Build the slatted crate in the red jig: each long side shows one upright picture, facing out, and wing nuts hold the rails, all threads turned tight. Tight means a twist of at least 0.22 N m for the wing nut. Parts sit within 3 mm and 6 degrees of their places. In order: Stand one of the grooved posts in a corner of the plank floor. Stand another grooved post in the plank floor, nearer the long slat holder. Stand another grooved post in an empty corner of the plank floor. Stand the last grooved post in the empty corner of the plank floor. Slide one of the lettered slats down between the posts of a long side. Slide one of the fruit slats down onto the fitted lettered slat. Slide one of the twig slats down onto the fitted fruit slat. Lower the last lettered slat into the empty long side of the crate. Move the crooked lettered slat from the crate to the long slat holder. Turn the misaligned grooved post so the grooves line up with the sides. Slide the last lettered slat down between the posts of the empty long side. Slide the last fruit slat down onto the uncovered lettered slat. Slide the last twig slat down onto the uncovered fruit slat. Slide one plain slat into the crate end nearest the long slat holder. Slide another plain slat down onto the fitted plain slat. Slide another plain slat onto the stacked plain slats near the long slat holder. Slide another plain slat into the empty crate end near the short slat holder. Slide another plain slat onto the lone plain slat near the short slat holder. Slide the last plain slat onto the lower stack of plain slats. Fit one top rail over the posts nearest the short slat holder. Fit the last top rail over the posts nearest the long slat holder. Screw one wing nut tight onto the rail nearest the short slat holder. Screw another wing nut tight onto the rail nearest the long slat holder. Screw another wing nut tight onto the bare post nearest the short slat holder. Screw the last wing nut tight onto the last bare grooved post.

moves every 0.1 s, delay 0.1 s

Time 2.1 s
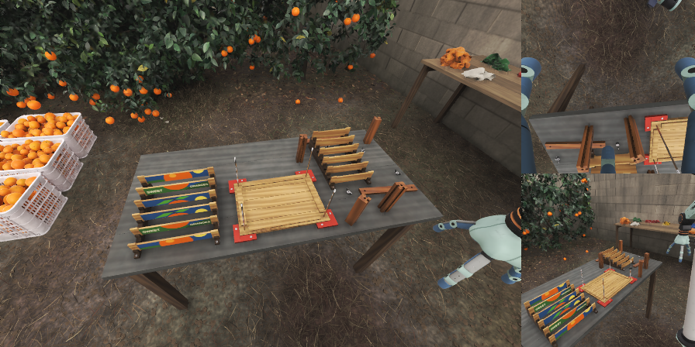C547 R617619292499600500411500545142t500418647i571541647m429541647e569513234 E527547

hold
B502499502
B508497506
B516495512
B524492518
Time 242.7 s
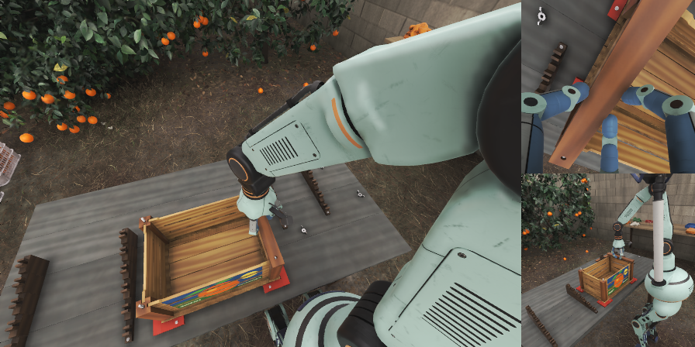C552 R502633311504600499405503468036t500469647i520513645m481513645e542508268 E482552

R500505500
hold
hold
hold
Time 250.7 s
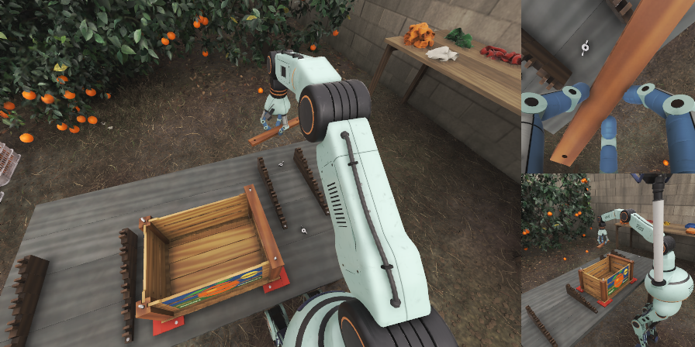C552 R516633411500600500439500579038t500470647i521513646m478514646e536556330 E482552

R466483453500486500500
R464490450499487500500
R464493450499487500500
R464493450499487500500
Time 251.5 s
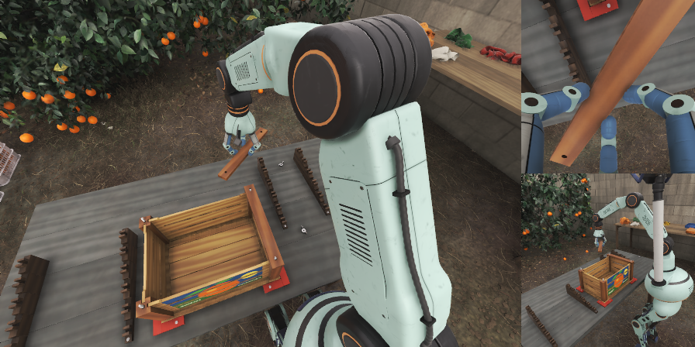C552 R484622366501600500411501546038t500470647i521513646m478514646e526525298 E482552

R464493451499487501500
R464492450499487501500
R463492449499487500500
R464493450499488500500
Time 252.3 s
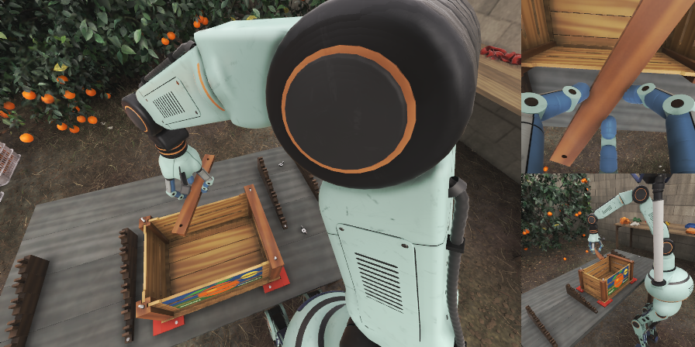C552 R455616325501600500401501511038t500470647i521513646m478513646e521518281 E482552

R463493450500487500500
R463493450500487500500
R464494449499487500500
R465498451499487501500
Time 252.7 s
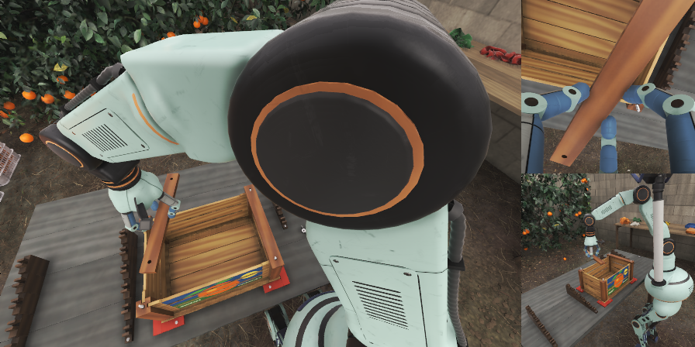C552 R437613300501600501401501489038t500470647i521513646m478513646e513518273 E482552

R470512459499486501500
R477526468499486500500
R487530482499489500500
R495526494500493501500
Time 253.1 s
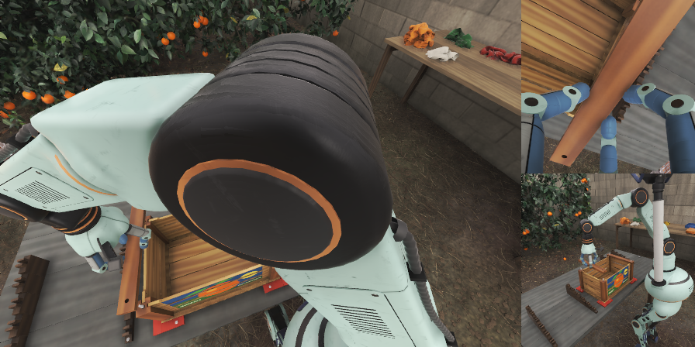C552 R428622286501600500405501470038t500470647i521513646m478513646e505523270 E482552

R499520500500497501500
R500514500
R500508500
hold
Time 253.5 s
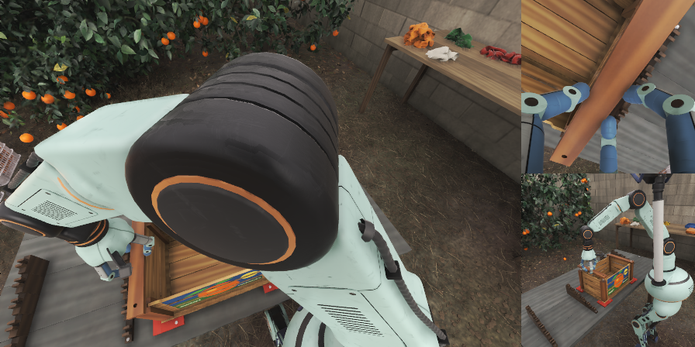C552 R427628285500600500405500467038t500470647i521513646m478513646e502524271 E482552

hold
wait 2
R500501501
R500502501501500499500
R500503500
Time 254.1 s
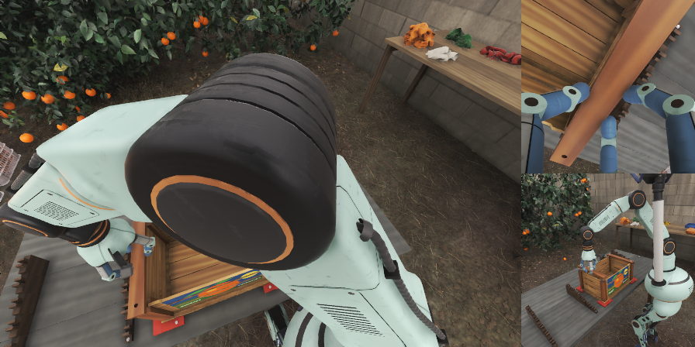C552 R427629286500600500405500468038t500470647i521513646m478513646e502524271 E482552

R500504500
R500505500
R500504500
R500502500i495496498m505496498
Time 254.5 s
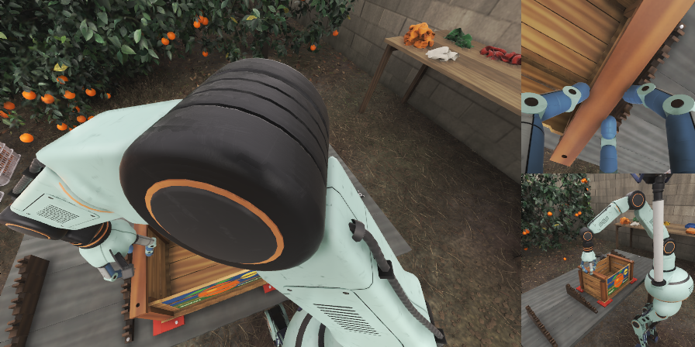C552 R427631286501600501405501468038t500470647i521513646m478513646e501525271 E482552

hold
R500500500
hold
R500500500
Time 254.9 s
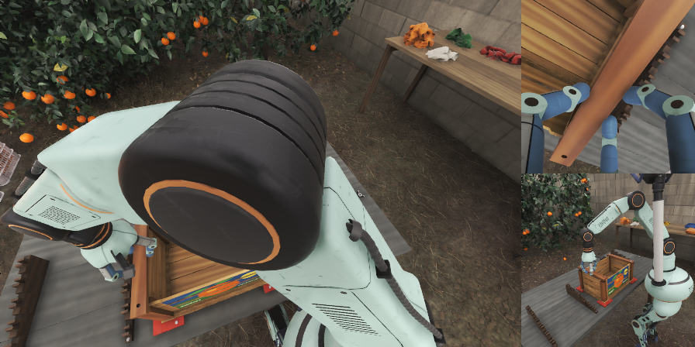C552 R427631286501600501405501468037t500470647i520514646m479514646e501525271 E482552

R500504500
R500508500
R500509500t500508498i497494499m502495499
R500508500
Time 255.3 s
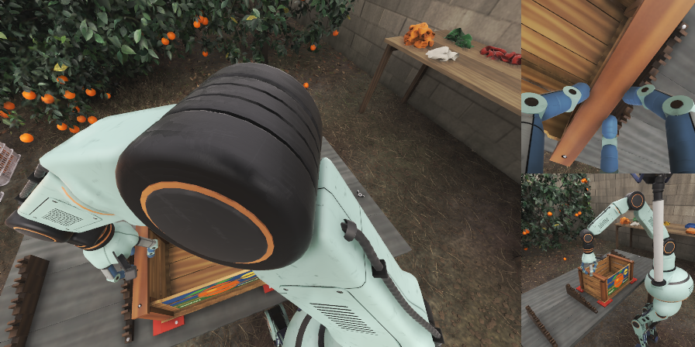C552 R427634286501600501405501468037t500470647i520514646m479514646e500526271 E482552

R500505500
R500502500501500500500
hold
hold
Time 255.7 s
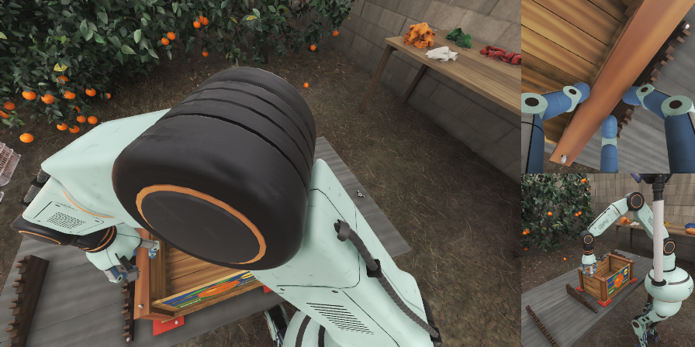C552 R427635286501600502405502468037t500470647i520514646m479514646e499526271 E482552

Ri498495498
Rt500500501i505499501m495499502
Rt500484504i521509505m478510506
Rt500464503i535517506m468516505
Rt500455500i538521502m459523500
Rt500464496i535520495m470518496
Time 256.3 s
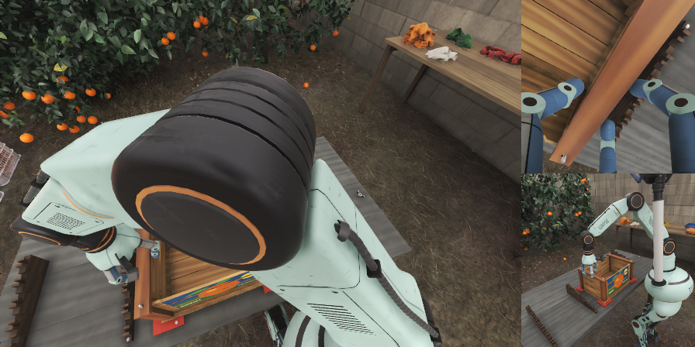C552 R427635286501600502405502468086t500447651i543524652m457524652e499526271 E482552

Rt500480496m478513495
Rt500493498
Rt500497499
Rt500498499
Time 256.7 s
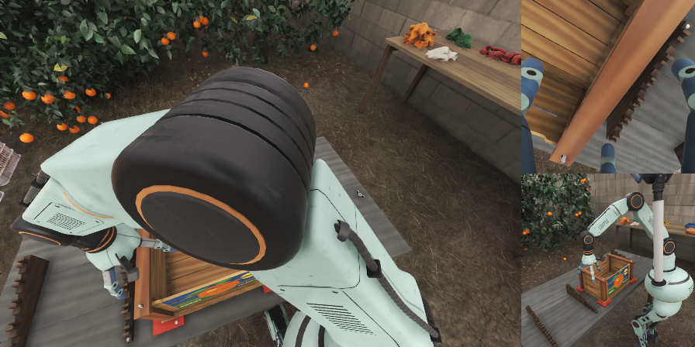C552 R427635286501600502405502468142t500419647i570540647m430540647e499526271 E482552

R500498500t500504499i494497500m505498499
R500488500t500513499i489494500m510495499
R502476502i489494500m510495500
R509469511500501500500t500510500i490495500m510494500
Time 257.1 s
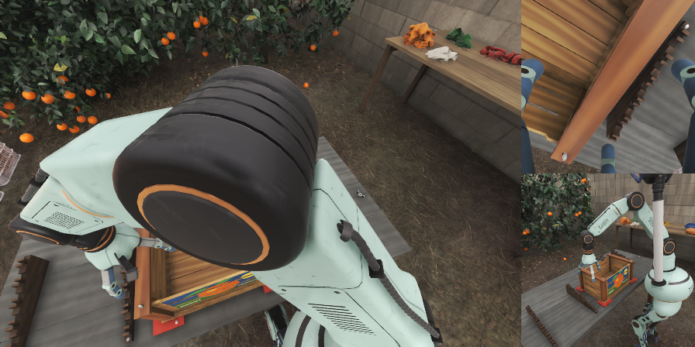C552 R427633286501600502405502468136t500424647i565537647m434538647e500526271 E482552

R516470524500502500500t500506500i490494500m510494500
R524485538499503500500t500505500i490494500m510494500
R530502547t500505500i490494500m510494500
R533510550500502499500t500506500i490494500m510494500
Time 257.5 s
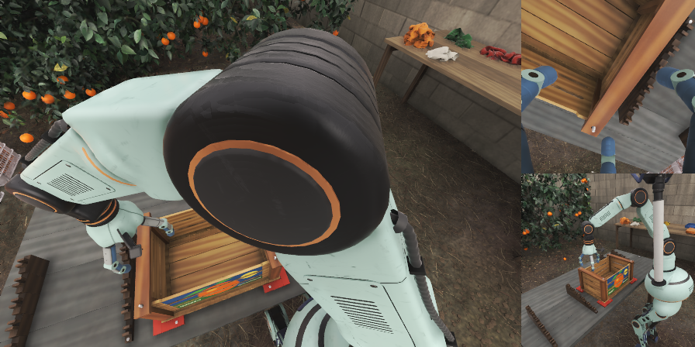C552 R433622296501600501405501470109t500435647i553530647m447531647e508521273 E482552

R534511550501502499500t500507500i490494500m510494500
R533511549501502500500t500508500i490494499m510494500
R533511550500502500500t500509500i490494494m510494495
R533510550500502500500t500509500i489494490m510494491
